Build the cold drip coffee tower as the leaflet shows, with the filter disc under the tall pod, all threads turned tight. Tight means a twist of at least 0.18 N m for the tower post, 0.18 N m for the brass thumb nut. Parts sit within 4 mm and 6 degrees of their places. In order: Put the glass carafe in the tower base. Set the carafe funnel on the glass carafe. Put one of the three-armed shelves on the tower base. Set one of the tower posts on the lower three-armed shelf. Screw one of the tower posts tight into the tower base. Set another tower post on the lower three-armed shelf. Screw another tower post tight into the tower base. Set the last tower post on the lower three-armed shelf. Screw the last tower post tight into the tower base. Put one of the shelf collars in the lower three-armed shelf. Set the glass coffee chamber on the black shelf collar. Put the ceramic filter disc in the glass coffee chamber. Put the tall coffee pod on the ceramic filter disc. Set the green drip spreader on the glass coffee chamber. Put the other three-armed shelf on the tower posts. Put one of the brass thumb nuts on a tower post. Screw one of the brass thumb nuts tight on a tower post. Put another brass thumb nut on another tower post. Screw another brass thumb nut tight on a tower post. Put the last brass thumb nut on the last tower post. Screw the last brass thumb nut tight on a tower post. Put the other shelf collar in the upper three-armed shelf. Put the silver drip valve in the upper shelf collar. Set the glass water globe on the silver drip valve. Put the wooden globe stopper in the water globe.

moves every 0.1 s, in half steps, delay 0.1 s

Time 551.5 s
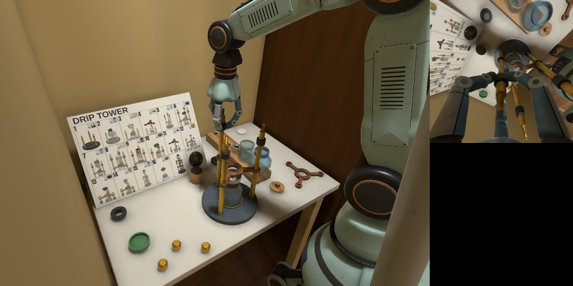C534 R511596417500600500562500422020t500482646i515509646m485508647e573499367

R500510500i483488489
R500510500
R500510500
R500506500
R500504500
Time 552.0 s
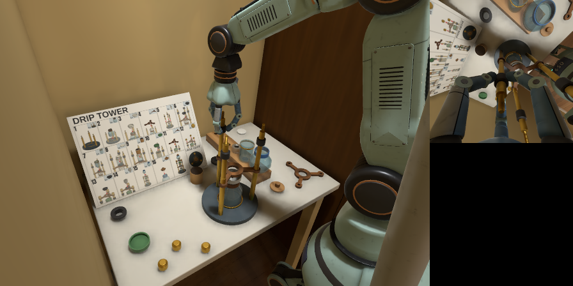C534 R511598417500600500562500422019t500482646i516509646m485508647e572499368

hold
R500500500
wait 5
R500500500499548502500
R500500500499594502500t500514493i484489490m518491489
R499500502500608500500
R499500502500610500500t500513494i484490491m517491490
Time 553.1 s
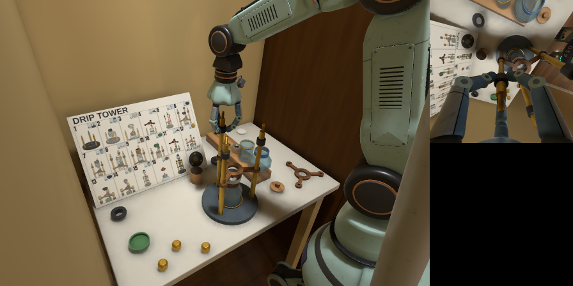C534 R511598417499600500532500405020t500482646i516508646m485508647e572499367

R500500500500612500500m516490491
R500500500498610499500
R500500500498608499500
R500500500500610500500
R500500500500612500500
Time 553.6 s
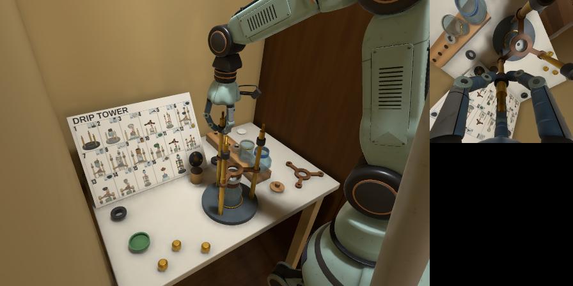C534 R511598418499600500434499425020t500482646i516508646m485509646e572499368

R500500500500610500500
R500500500500610500500
R500500500499610502500
R500500500497610500500
R500500500498610499500
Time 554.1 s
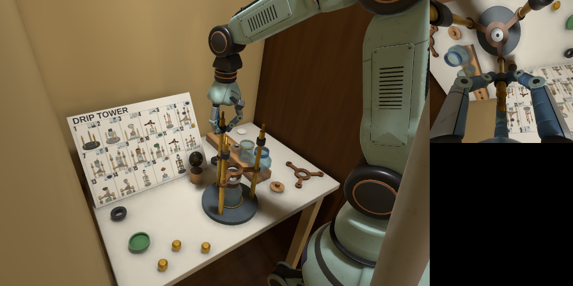C534 R511598418499600500402499520020t500482646i516508646m485509646e572499367

R500500500500610500500i484491491m515490491
R500500500500610500500
R500500500500608500500
R498500499500608500500
R498500499500612500500
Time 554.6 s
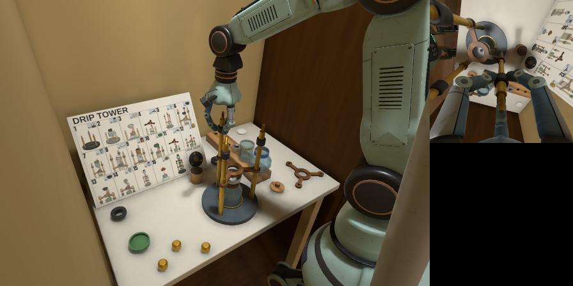C534 R511598418499600500479500598020t500482646i516509646m485508647e572499367

R500500500498610499500
R500500500498610499500
R500500500500610500500
R498500499500612500500
R498500499500612500500
